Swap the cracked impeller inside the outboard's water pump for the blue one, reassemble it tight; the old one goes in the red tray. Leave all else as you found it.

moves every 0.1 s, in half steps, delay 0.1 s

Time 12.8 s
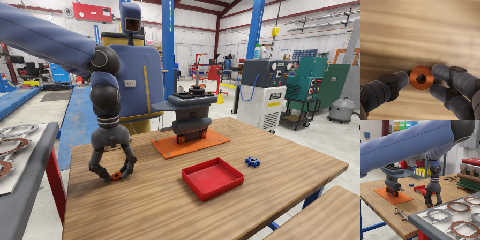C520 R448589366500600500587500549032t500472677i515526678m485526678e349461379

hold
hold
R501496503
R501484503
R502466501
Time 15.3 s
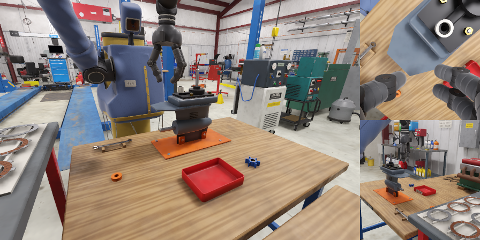C520 R491512416500600499595500467038t500469677i515529678m485530678e381408413

R551494561500514500500
R538512547501510498500
R518524524
R507526508501502498500
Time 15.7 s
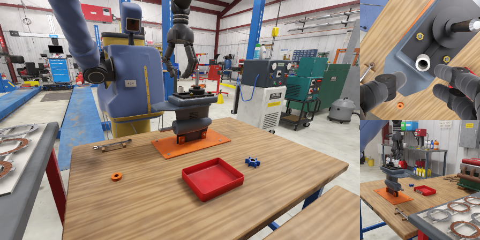C520 R502511428499600500590500457038t500469677i515529678m485530678e393407415

R501516503
hold
hold
hold
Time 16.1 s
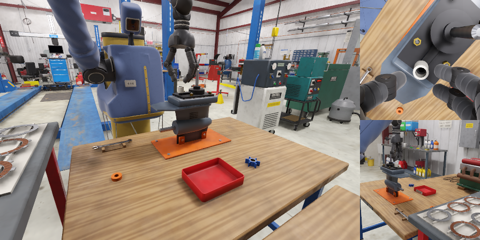C520 R503514429500600500590500456038t500469677i515529678m485530678e394409413

R501500503
R500514504e504502498
R498528503e507508492
R498536503e509516484
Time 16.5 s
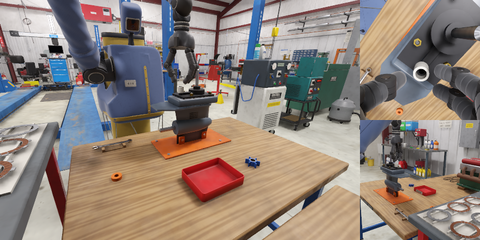C520 R503516429500600500590500456038t500469677i515529678m485530678e394409413

R499536502e509522480
R501528503
R500518504
R500506504
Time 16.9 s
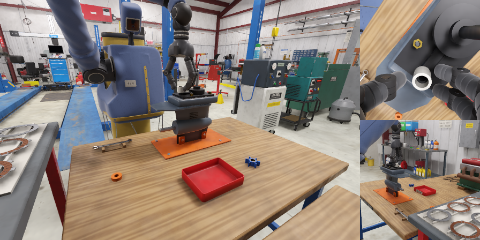C520 R502524429500600500590500456038t500469677i515529678m485530678e395413410

R501500503
hold
hold
R501498503499500502500t500505500i500494500m500495500
hold
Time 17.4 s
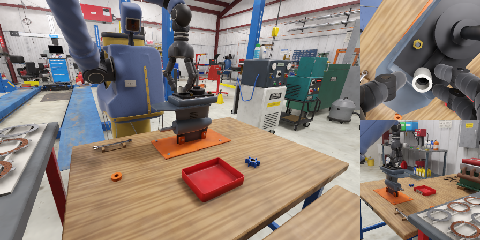C520 R502524429500600500590500456036t500470677i515528678m485529678e396413409

Rt500505500i500494500m500495500
Rt500505500i500494500m500495500
Rt500505500i500494500m500495500
Rt500505500i500494500m500495500
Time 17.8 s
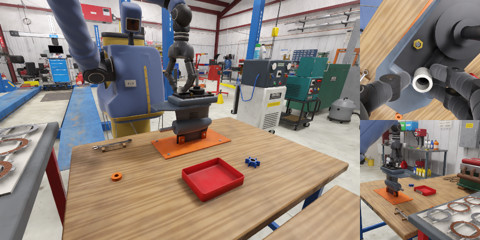C520 R502524429500600500590500456024t500476677i515522678m485523678e396413410

Rt500505500i500499500m500495500
Rt500505500i500500499m500494500
Rt500502499i500496498m500498499
Rt500505498i500492498m500496498
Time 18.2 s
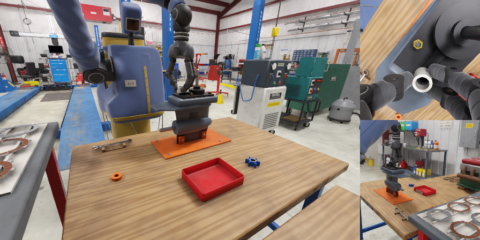C520 R502524429500600500590500456018t500480677i515521679m485520679e396413410

Rt500506497i500491498m500495498
Rt500507497m500494498
R501488503
R501472503
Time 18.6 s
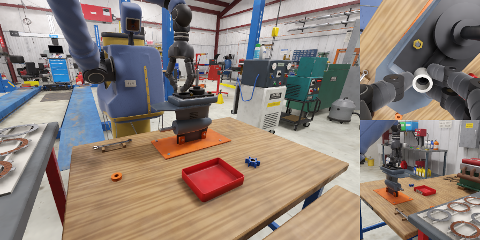C520 R502524429500600500590500456016t500480676i515519679m485519678e396413410

R499456502500498500500
R497448498500496500500
R490456481500488500500e477482517
R479474456500480500500e467488509
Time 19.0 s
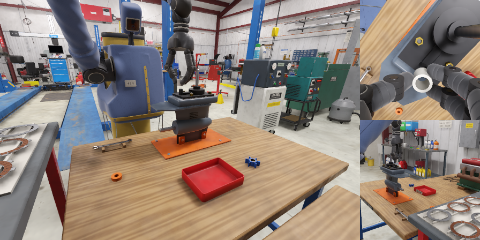C520 R501514427500600500591500459016t500480676i515519679m485519678e392409413

R465498432500470500500e459500495
R456520415500458500500t500508498m500494498e454510483
R453536409500448500500t500509497i500491497m500493498e457514478
R453544409500440500500e462518478
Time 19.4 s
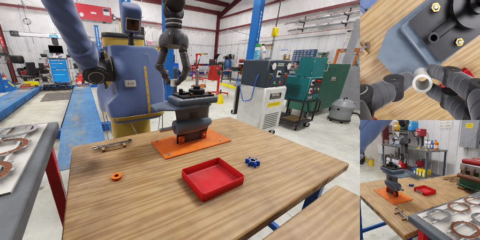C520 R493518410500600501599500487016t500480677i515519679m485519678e383410411

R453548413500436500500e466518479
R454552414498432499500m500493497e470520481
R455556417498430499500e475520479
R458560421498430499500e477538464
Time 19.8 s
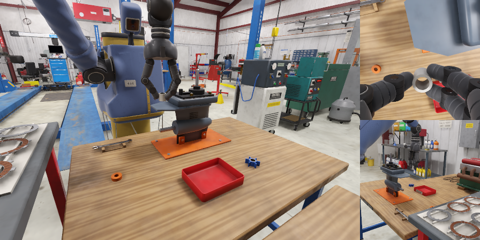C520 R484528394500600501596500528016t500480677i515519679m485518678e378413408

R459562422498428499500e476552452
R460568424498428499500e474564444
R461572427498430499500e477566448
R463574431498430499500e478572446
